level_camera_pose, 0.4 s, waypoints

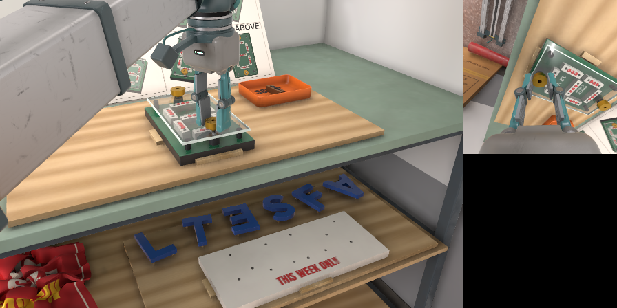R -32 273 612, 0 100 0, -81 0 59, 26. Base. Camera 347, -1 48 88, 100 1 0
R492568403500600500419500559026 B500500500

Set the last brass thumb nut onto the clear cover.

R492569403500600500441500581016
